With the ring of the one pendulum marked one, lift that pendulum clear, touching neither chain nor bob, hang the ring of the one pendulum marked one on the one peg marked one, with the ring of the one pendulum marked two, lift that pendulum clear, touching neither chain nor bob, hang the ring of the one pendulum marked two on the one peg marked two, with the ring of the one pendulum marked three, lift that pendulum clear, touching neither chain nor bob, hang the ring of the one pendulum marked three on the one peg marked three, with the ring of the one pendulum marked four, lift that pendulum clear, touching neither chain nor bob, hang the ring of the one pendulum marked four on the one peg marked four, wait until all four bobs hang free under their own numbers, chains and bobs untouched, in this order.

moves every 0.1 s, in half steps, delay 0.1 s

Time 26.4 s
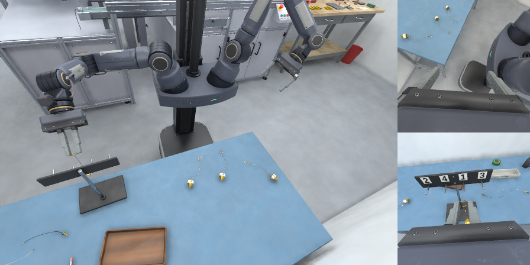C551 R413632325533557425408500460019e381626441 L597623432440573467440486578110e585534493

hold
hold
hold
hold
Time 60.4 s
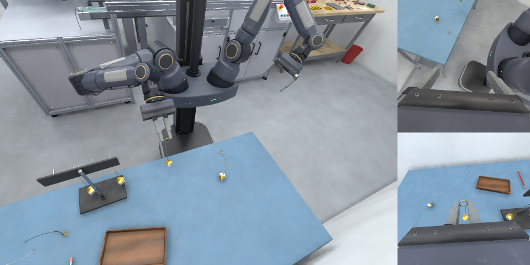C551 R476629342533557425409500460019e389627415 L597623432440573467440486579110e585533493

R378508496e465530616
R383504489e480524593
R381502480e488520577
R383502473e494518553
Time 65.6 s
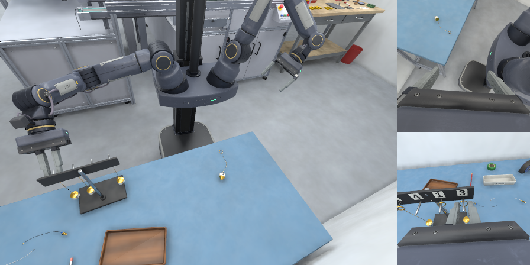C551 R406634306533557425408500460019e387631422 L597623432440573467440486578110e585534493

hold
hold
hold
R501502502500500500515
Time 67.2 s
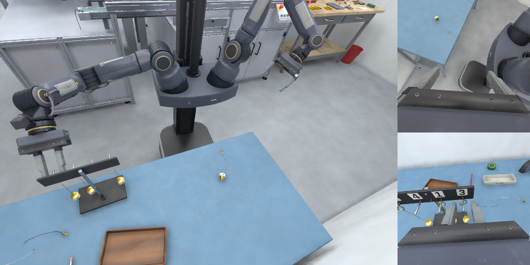C551 R406634306533557425408500460032e387632422 L597623432440573467440486578110e585534493

R493494523e495504517
R488492533e491502528
R484490541e491504533
R487492544500498503500
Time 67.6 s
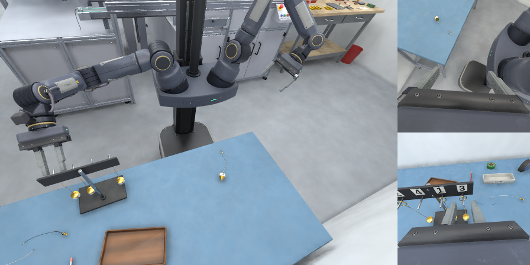C551 R404633311533557425408500460032e385633427 L597623432440573467440486578110e585534493

R496494547499494508500
R506494546500492516500
R522496546499486524500
R541500544498482532500
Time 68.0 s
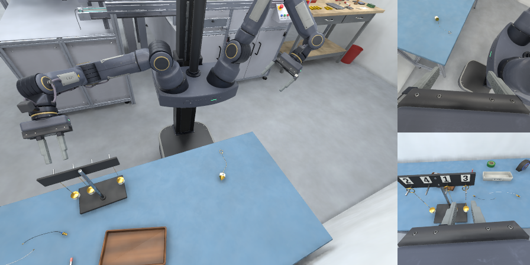C551 R403632319532559426410494457032e384633433 L597623432440573467440486578110e585534493

R561504543499476540500
R579506544500472544494e495478509
R593510545502470547500e494472502
R605514547504468546500e495462491
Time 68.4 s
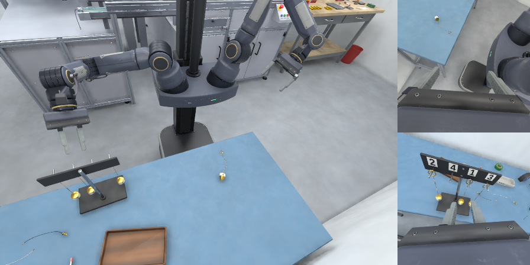C551 R418634330525567430426466441032e382627438 L597623432440573467440486579110e585534493

R611518549504466543500e498458478
R617522549504462543500e501456466
R620528550507462543500e507452445
R620530547508462542500e514448425
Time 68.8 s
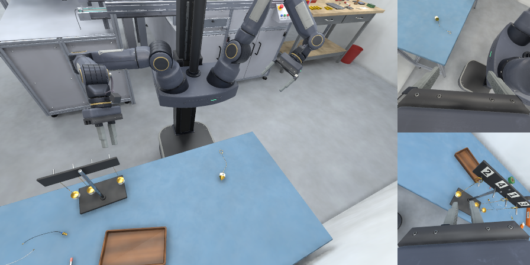C551 R442638340518576437458448425026e382617431 L597623432440573467440486578110e585534493

R619534545509460539500e526446412
R620536544509458537500e544450395
R621538541512458534500e559454383
R624538539514458533500e581460371
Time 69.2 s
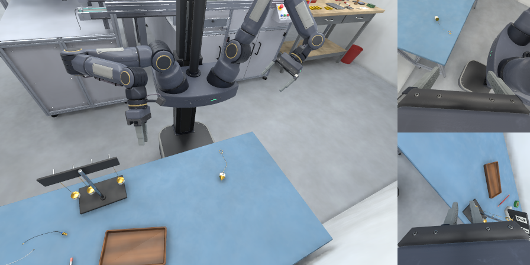C551 R467646350512584447498446416026e391607409 L597623432440573467440486578110e585534494

R627538536514456533500e598472367
R627540533512454531500e616484373
R626540532514454527500e626496388
R626540532516452526500e633500403
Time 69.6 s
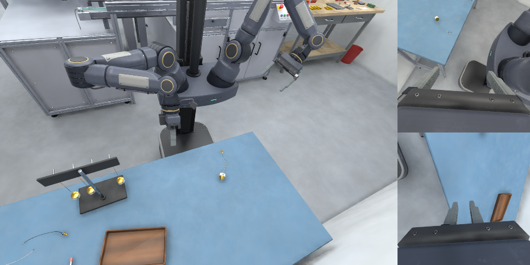C551 R490654356507590456532456416026e408603389 L597623432440573467440486579110e585534493

R619540530517452525500e632510422
R611540526518452522500e622520440
R606540523519450518500e616524455
R595538519518450516500e603526468
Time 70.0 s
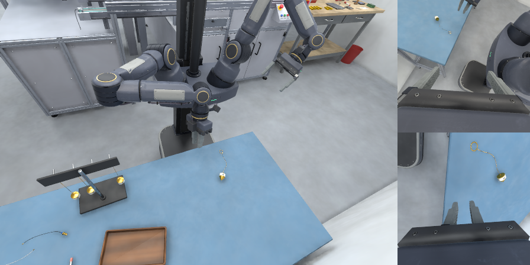C551 R515663362503595469566475429026e436605372 L597623432440573467440486578110e585534494

R584538515518450513500e590528478
R571538512519450511500e577528487
R559532509519450508500e558526492 Le498506501
R546526506518450506500e543524496
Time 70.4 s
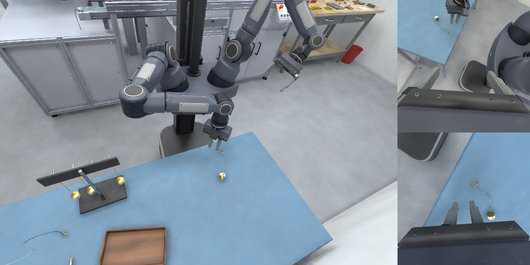C551 R534671366500599484590493456026e456610367 L597623432440573467440486579110e585533493

R535520505517456505500
R525516503514462501500
R515512503512472498500
R507508502507480499500
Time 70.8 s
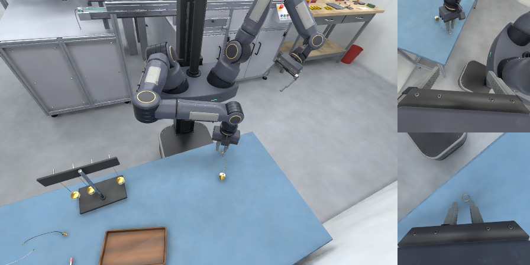C551 R542677366500600497599500489026e464615366 L598623432440573467440486578110e585534494

R501502502504488499500
hold
R498500501500498500500
hold
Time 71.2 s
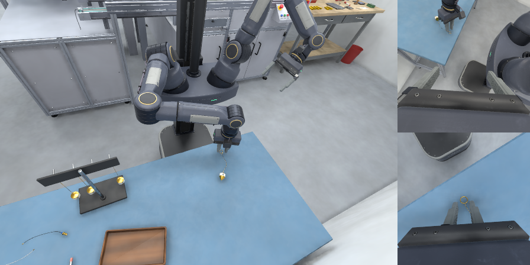C551 R543678367500600500600500497026e465615366 L597623432440573467440486578110e585534494

hold
R498498501
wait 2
R497498500
R496498501
hold
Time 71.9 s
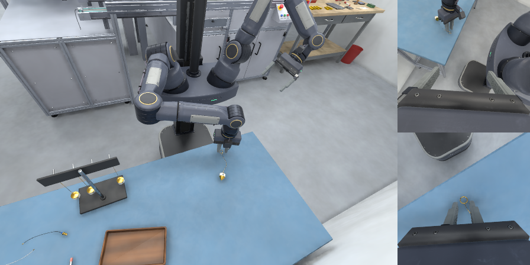C551 R543678366500600500600500497026e465615366 L597623432440573467440486579110e585534494

hold
hold
R498508501500508500500
R501514502500514500500
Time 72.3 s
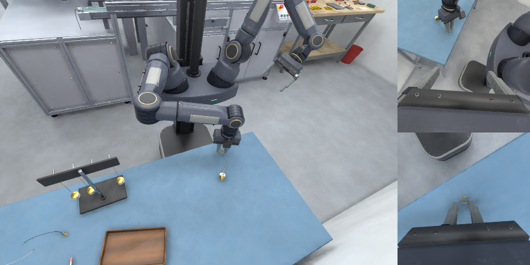C551 R543678367500600500600500495026e465616366 L597623432440573467440486579110e585534494

R500518503499512498500
R500518503
R498512501
R498506501
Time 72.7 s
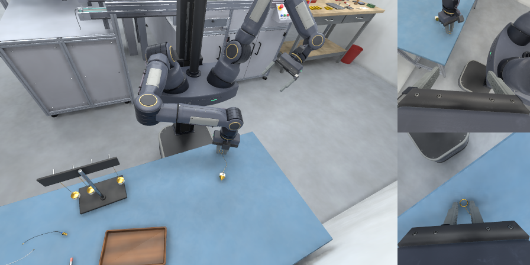C551 R543682367500600499600500490026e465617366 L597623432440573467440486578110e585534494

hold
hold
R498502501
R498500501500500500485
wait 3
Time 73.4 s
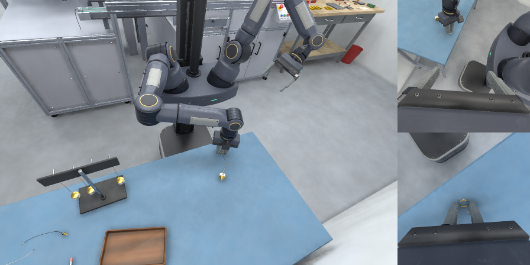C551 R543682367500600500600500490023e465617366 L597623432440573467440486578110e585534493

hold
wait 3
R498500501488500502500e503500500
R498502501471500503500
R498500501444500507500
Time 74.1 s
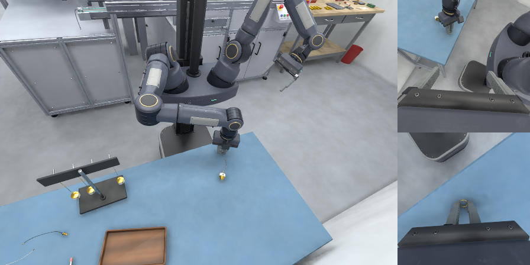C551 R543682367499600494599500490019e466616366 L597623432440573467440486579110e585533493

R498498504419500511500e564460503
R499498506414500511500
R499500506429500508500
R498498504457500504500
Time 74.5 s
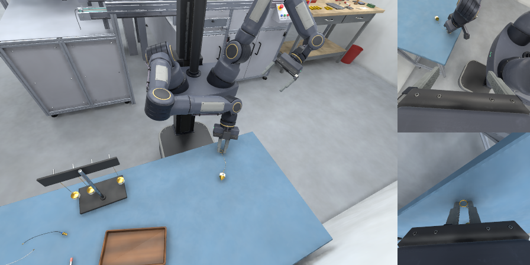C551 R543680367494582443599500490019e482609368 L597623432440573467440486578110e585534494

R500496503486502499500
R497488500501508489500e483506495
R496478495506516475500
R492474491510530461500
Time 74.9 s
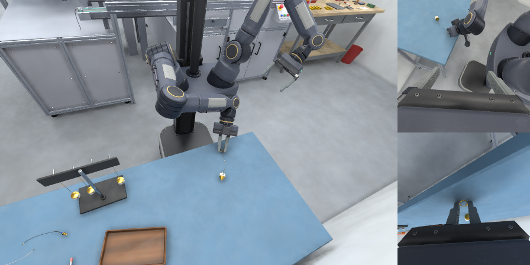C551 R543679367495576435599494486019e481609368 L598623432440573467440486579110e585534493

R492472483515540449500
R493470475520548445500e425524493
R493470469521552447500e424530495
R492472465521556450500e439532501
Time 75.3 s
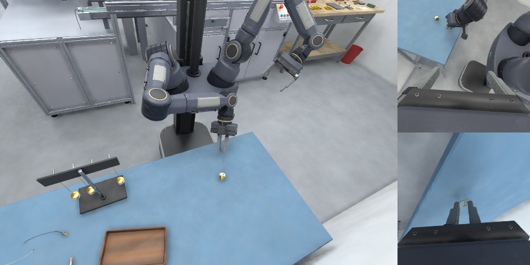C551 R542673364504582443586468460019e469612366 L597623432440573467440486579110e585534493

R491470461517560451500e448532503
R492470458514562453500e457532504
R493472457512564452500e465530505
R493472457514566453500e474532506
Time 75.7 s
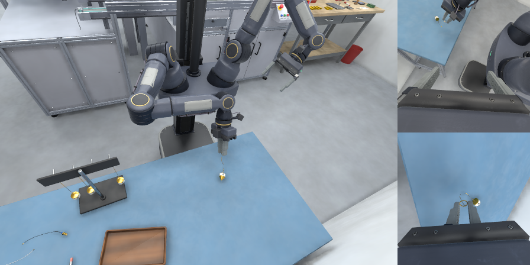C551 R541667354513587452538451422019e456620367 L597623432440573467440486578110e585534494

R494470458512568454500e481530505
R494472458513572456500e491528505
R496472460515574455500e497534505
R496470460511576450500e495536507
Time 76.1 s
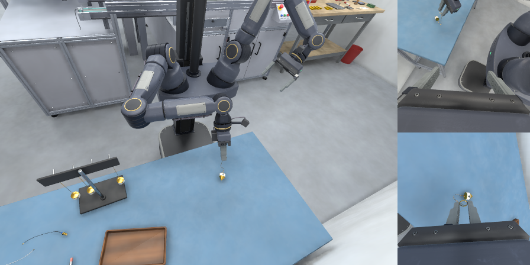C551 R540662346517587453486455412019e453625368 L597623432440573467440486578110e585534494

R497472464503576446500e496538508
R499472470496574441500e493546511
R501470476489566439500e491554515
R501470482483550444500
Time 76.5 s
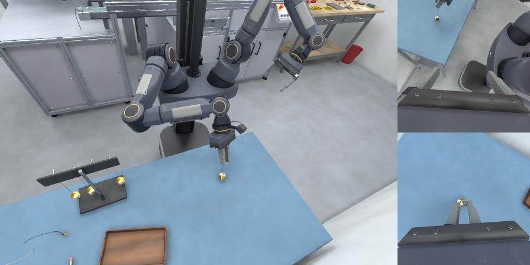C551 R540656338523581446428478435019e452633369 L597623432440573467440486578110e585534493

R501470489478534454500
R499470493476518468500
R499470498478508482500
R498468501487502493500
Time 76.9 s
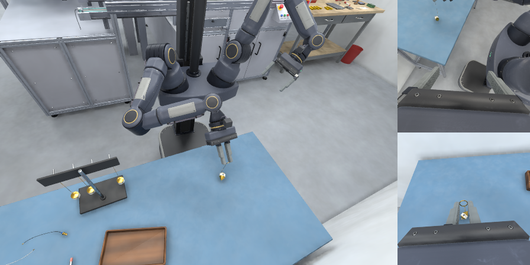C551 R540649335532561428409500459019e449642373 L597623432440573467440486579110e585534493

R500468500
R500464500
R498466501
R494462502e505484493
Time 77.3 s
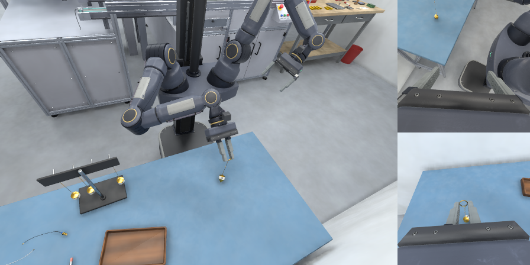C551 R540642335533558425408500460019e450638371 L597623432440573467440486578110e585534493

R490460503e501484494
R478460505e487484497
R461460506e473482501
R443464505e457488507
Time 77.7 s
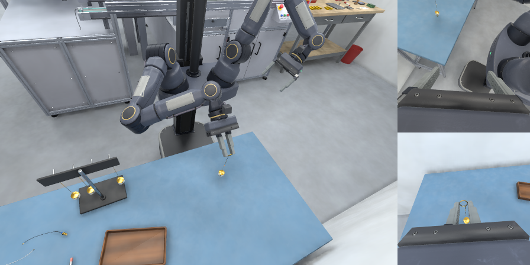C551 R537634335533558425409500460019e447635371 L597623432440573467440486579110e585534493

R428468507e442494514
R412474509e426498523
R396480512e411506536
R385488511e399516550
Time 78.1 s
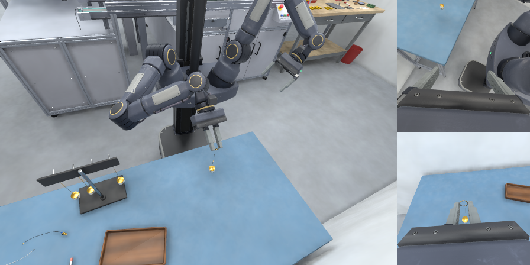C551 R521628336533558425409500460019e432634376 L597623432440573467440486579110e585534493

R382494510e399522563
R379500513e399528576
R378506514e405534589
R379508513e414536598
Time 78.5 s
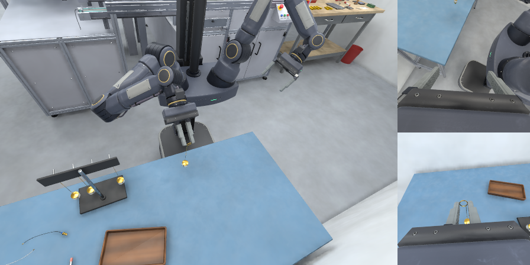C551 R496628338533557425409500460019e411640391 L597623432440573467440486578110e585534493

R375508511e422536607
R380508507e436534606
R383508505e451532604
R381508499e463528597
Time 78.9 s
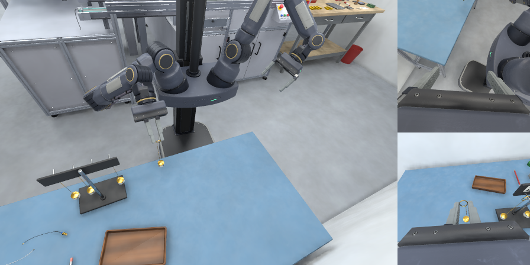C551 R470630340533558425409500460019e396647413 L597623432440573467440486578110e585534493

R384506491e473520581
R387504481e481512562
R393500473e487506544
R404498467e492500525
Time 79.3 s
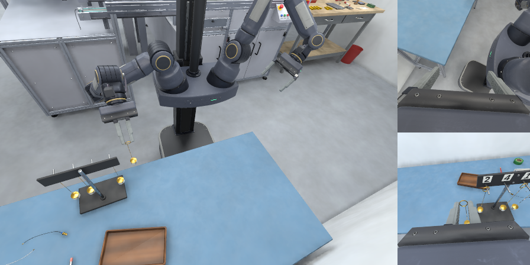C551 R445631336533558425409500460019e392650427 L597623432440573467440486578110e585534493

R418498466e495496509
R435498468e494492502
R449498472e489482506
R465498479e488476507
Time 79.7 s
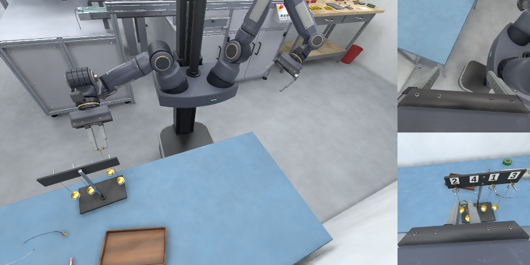C551 R430631330533558425409501459019e391649428 L597623432440573467440486578110e585534493

R477498488e489480509
R489498496e494490505
Re498498501
hold
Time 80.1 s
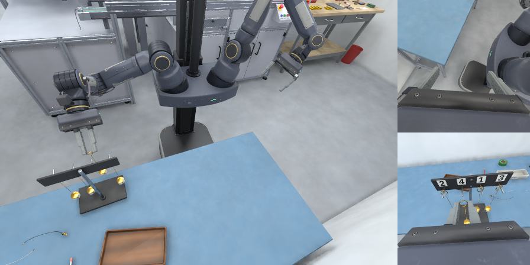C551 R425631326533558425408500460019e389645430 L597623432440573467440486578110e585534493

hold
hold
hold
R504498502
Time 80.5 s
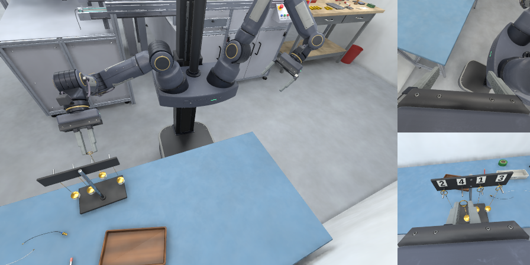C551 R425631326533558425408500460019e389645429 L597623432440573467440486578110e585534493

hold
hold
hold
hold
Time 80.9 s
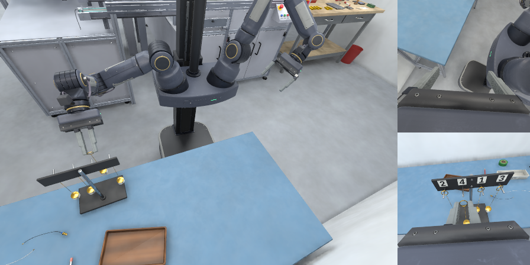C551 R425631326533558425408500460019e389645429 L597623432440573467440486578110e585534493

hold
hold
hold
hold
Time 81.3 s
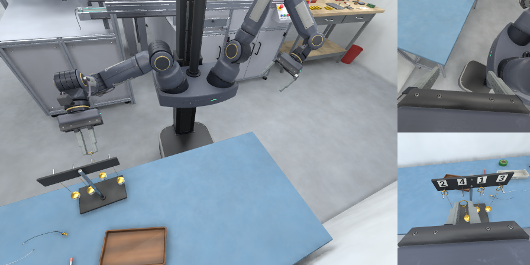C551 R425631326533558425408500460019e389645429 L597623432440573467440486578110e585534493

hold
hold
hold
hold
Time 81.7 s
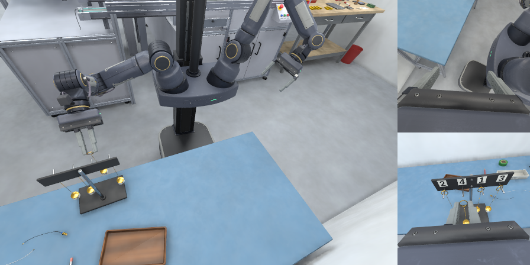C551 R425631326533558425408500460019e389645429 L597623432440573467440486578110e585534493

hold
R503498500
R503500495
R505500491
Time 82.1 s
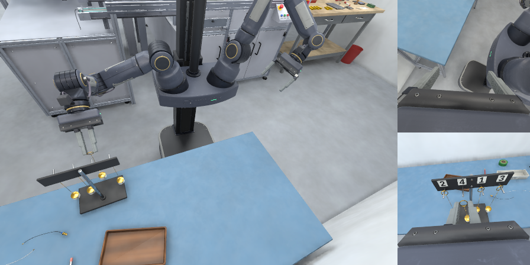C551 R425631326533558425408500460019e389645429 L597623432440573467440486578110e585534493

R509502485
R511502481
R511502478
R511500478
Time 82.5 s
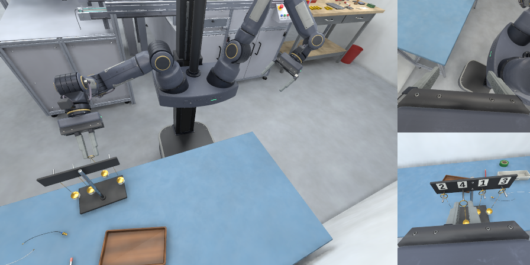C551 R427632322533558425409500460019e390645425 L597623432440573467440486578110e585534493

R509500480
R509500482
R507506487
R505508491
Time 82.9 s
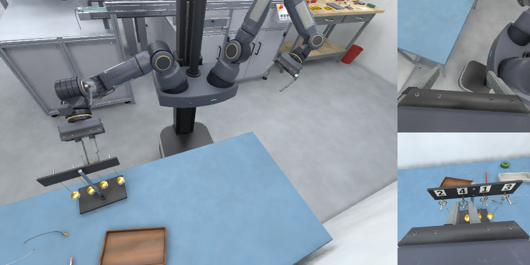C551 R429633318533558425408500460019e391644423 L597623432440573467440486578110e585534493

R503506497
R501502502
hold
hold
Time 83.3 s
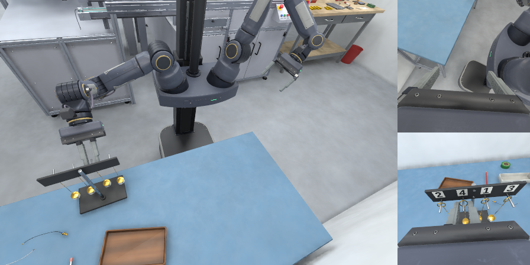C551 R429634316533557425408500460019e391645422 L597623432440573467440486578110e585534493

hold
hold
hold
hold
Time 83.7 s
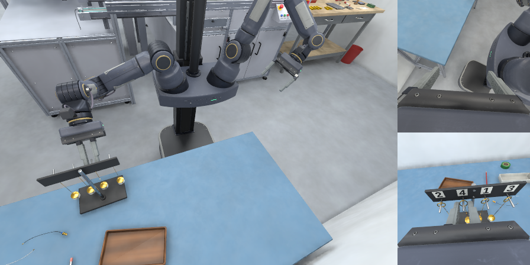C551 R429634316533557425408500460019e391645422 L597623432440573467440486578110e585534493

hold
hold
hold
R501498502500500500500
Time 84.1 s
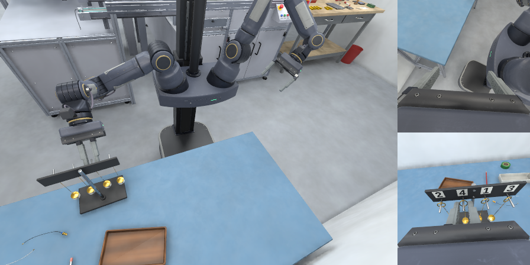C551 R429634316533557425408500460019e391645422 L597623432440573467440486578110e585534493

hold
hold
R500498503
R500498503500500500515
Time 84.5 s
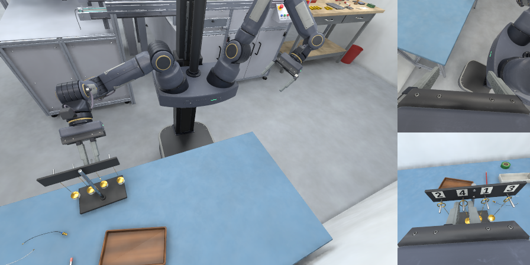C551 R429634316533557425408500460019e391645422 L597623432440573467440486578110e585534493

R500498503500500500513
hold
hold
hold
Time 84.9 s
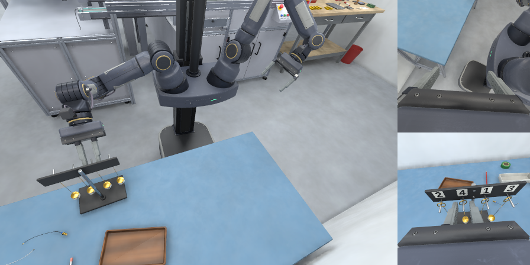C551 R429634316533557425408500460034e391645422 L597623432440573467440486578110e585534493

hold
R501498502
hold
hold
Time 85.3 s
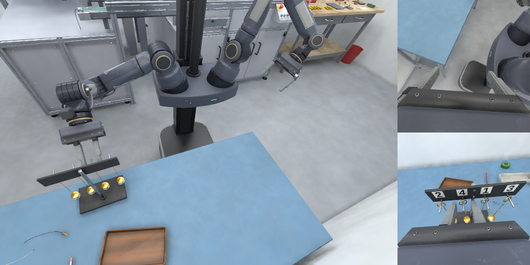C551 R429634316533557425408500460032e391645422 L597623432440573467440486578110e585534493

hold
hold
R496500511
R492500522
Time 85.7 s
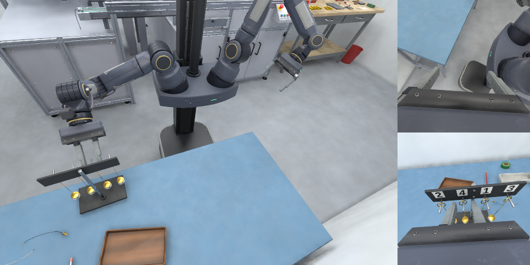C551 R429634316533557425408500460032e391645422 L597623432440573467440486578110e585534493

R482496545
R473492565500500500540
R467490580500500500540e487512567
R469490582500498500540e493514568
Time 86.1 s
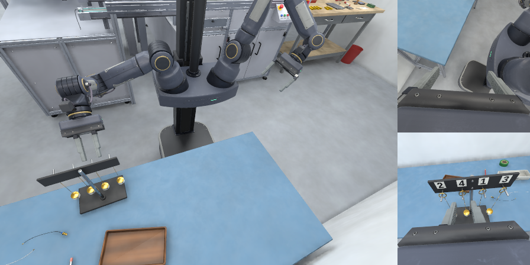C551 R425633327533557425408500460032e388646434 L597623432440573467440486579110e585534493

R469490579500498500540e494510566
R469492574500500500540e496506565
R477494554500500500540e499506547
R488496533500500500540
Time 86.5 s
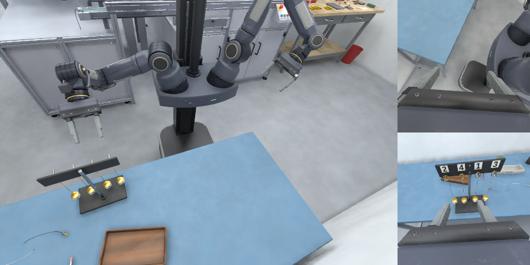C551 R418632343533557425408500460072e387648447 L597623432440573467440486578110e585534493

R497498513500500500538
hold
R501498502
hold
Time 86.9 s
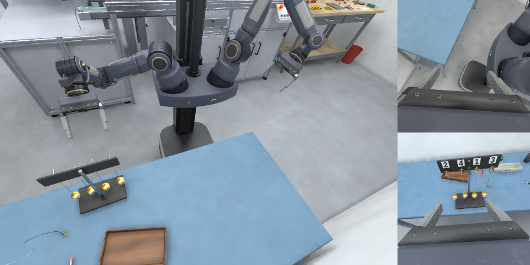C551 R417631345533557425408500460110e387649448 L597623432440573467440486578110e585534493

hold
hold
hold
R500498500
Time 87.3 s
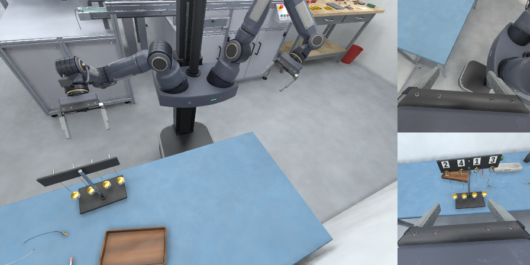C551 R417631345533557425408500460110e387648448 L597623432440573467440486579110e585534493

hold
R500500500
hold
hold
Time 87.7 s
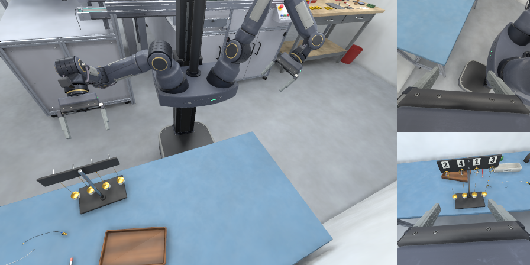C551 R417631345533557425408500460110e387648448 L597623432440573467440486579110e585534493

hold
hold
hold
hold
